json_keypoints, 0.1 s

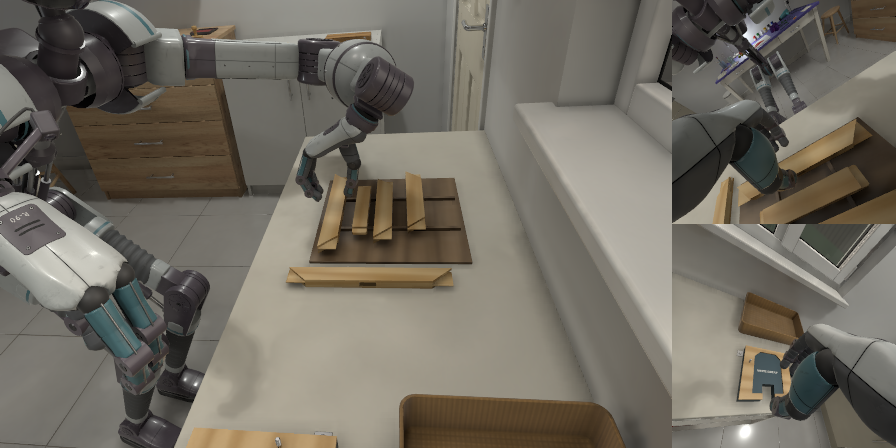R 586 -465 225, 0 0 -100, 97 -25 0, 54, tips 21 20 153, 30 95 155, 6 96 155. L 616 120 74, 0 -1 -100, 98 18 0, 44, tips 21 -25 153, 30 -90 154, 5 -90 154. Camera 902 -680 548, -28 78 -55, 96 28 -9
{"right": {"points": [586.4, -464.9, 344.7, 550.1, -455.8, 224.7, 622.2, -474.6, 224.6], "thumb": [21.4, 20.5, 153.4], "index": [29.7, 95.0, 154.9], "middle": [5.9, 95.7, 154.5]}, "left": {"points": [615.9, 121.0, 193.5, 647.2, 125.7, 73.4, 584.0, 114.0, 73.7], "thumb": [21.4, -25.4, 153.4], "index": [30.0, -90.2, 154.4], "middle": [5.4, -90.2, 154.2]}}

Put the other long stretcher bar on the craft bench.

{"right": {"points": [586.4, -464.8, 344.7, 550.2, -455.8, 224.7, 622.2, -474.5, 224.6], "thumb": [21.6, 19.9, 153.4], "index": [29.7, 94.4, 154.9], "middle": [5.9, 95.8, 154.5]}, "left": {"points": [615.7, 120.9, 191.4, 647.1, 125.9, 71.3, 583.4, 114.2, 71.6], "thumb": [21.6, -25.1, 153.4], "index": [29.9, -90.1, 154.3]}}
